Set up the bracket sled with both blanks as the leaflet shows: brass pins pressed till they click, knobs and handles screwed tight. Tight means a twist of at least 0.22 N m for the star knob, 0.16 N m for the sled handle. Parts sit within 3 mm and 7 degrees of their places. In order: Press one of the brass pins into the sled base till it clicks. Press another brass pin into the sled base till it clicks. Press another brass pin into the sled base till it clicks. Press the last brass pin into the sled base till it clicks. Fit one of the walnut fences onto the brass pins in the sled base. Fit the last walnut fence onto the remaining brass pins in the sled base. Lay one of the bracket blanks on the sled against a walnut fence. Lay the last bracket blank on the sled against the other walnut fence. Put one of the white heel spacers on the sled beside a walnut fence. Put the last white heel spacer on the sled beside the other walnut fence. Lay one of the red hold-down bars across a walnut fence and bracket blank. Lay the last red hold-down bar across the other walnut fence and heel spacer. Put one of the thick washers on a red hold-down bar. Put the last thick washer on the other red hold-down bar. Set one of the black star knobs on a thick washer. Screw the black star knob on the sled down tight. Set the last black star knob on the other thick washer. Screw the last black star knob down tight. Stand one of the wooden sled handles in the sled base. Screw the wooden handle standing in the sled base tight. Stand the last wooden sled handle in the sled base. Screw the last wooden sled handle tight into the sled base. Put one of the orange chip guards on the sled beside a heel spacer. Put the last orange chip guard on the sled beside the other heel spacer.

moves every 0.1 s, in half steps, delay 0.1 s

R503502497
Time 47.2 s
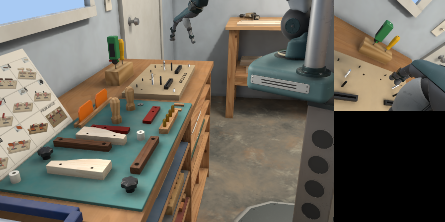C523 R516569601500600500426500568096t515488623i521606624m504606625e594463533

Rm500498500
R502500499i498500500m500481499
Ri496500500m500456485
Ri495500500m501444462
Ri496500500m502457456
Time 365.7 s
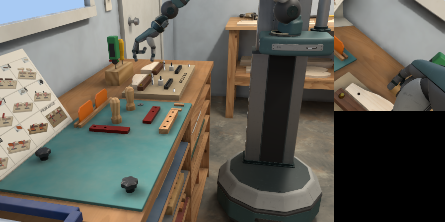C523 R473589601497599484401499513037t515511624i515582625m506544574e573484616

hold
R497498466496498501500
R495494429492498502500
R495492408488498503500
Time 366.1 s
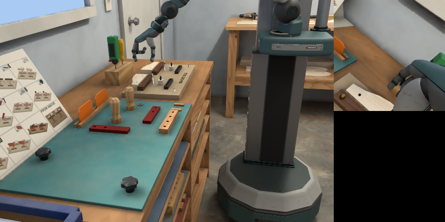C523 R472589598497598482401499512037t515511624i515582625m506544574e573485615

R496492397487498504500
R501496394487496504500
R505496393488496501500
R510498393488496501500
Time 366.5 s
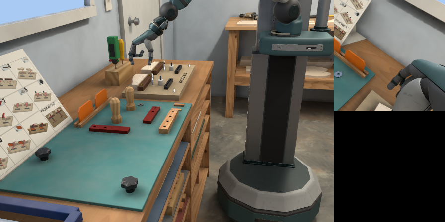C523 R471588580495597475401498511037t515511624i515582625m506544574e572486607

R513500392486496502500
R518506393486496502500
R521516397485496500500
R522528400487496499500
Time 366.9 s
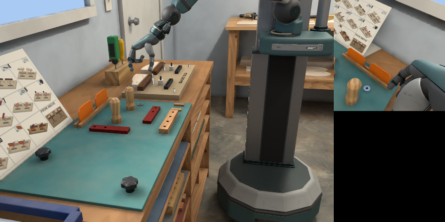C523 R473588556495594466400498508037t515511624i515582625m506544574e572489598

R524542406487496499500
R526558414487496499500
R525568425489498499500
R521568436492498500500
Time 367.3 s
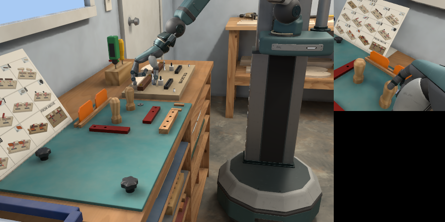C523 R478595535497590457400499505037t515511624i515582625m506544574e570496589

R520562445492498500500
R517550458494498500500
R515538471496498499500
R508520485
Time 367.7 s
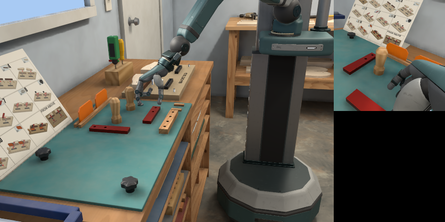C523 R482611521498587451400500503037t515511624i515582625m506544574e567506582

hold
hold
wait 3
R501498498
R503498497
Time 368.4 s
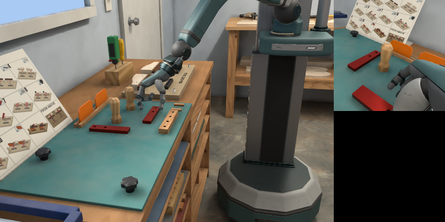C523 R483613519499587450400500503037t515511624i515582625m506544574e567508581

hold
hold
R499500498
hold
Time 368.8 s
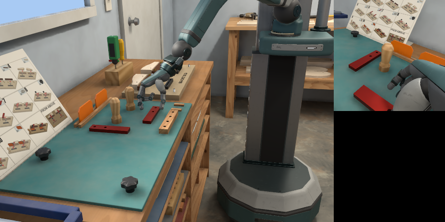C523 R484613518499587450400500503037t515511624i515582625m506544574e567508580

R500502500
R500516500498500501500
R500530500498502501500
R499532498498502501500
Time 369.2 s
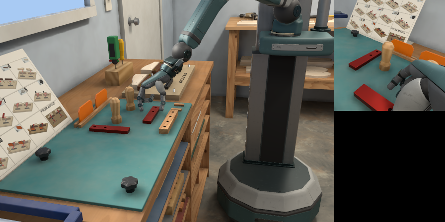C523 R484615518498586450400500503037t515511624i515582625m506544574e567509580

R499524498498502501500
R502514499
hold
hold
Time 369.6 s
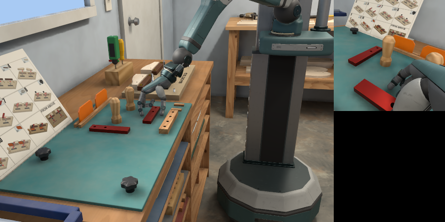C523 R484619518498586448400500504036t516512624i515582625m506544574e566512579

R498506501
hold
R499508502
R497512503
hold
Rt498500500
Ri499501500
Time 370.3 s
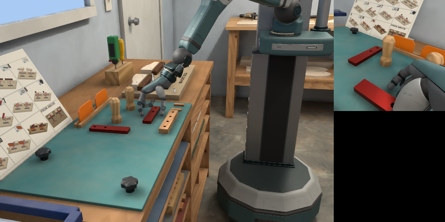C523 R484619518498586448400500504037t516511624i515582625m506544574e566513579

hold
hold
R499514502
R499516504i499502500
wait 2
R499514502
R499510502t497500501
R497506505
R497506505i500501500
R497504503t499504500i500495500
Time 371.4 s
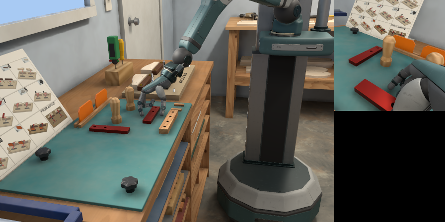C523 R484619517498586449400500504036t515512625i515583625m506544574e566512579

R499504502t500503499i501495500
Ri501495500
R497502503t499503499i500495500
Rt499504500i500495500
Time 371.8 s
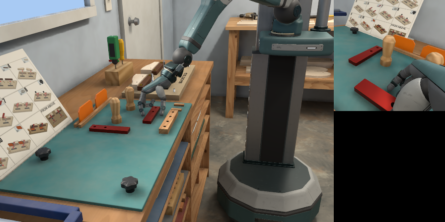C523 R484619518498586449400500504034t516513625i515579625m506544574e566512579

Rt499504500i500495500
Rt500504500i500495500
R500502500t499504500i500495500
Rt499504500i500495500
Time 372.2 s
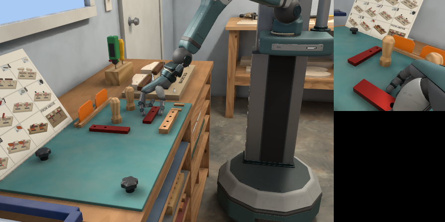C523 R484619518498586449400500504028t516516624i515574625m506544574e566512579

Rt499504500i500495500
Rt499505500i500495500
Ri500495500
Rt499505500i500494500
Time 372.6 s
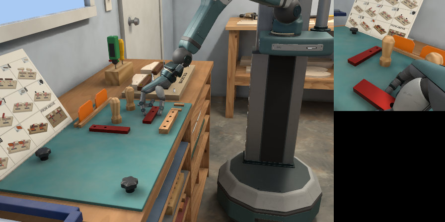C523 R484619518498586449400500504022t516520624i515569626m506544574e566512579

Rt499505500i500499500
Rt499505500
Rt500506499i501492498
Rt500515496i502482494m500500497
Rt501524492i504473490
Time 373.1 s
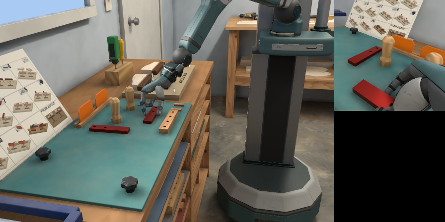C523 R484619518498586449400500504017t516523625i516566626m506544574e566512579

Rt501526492i504474490m500500497
Rt501527491m500500497
Rt501526492m500500497
Rm500500497
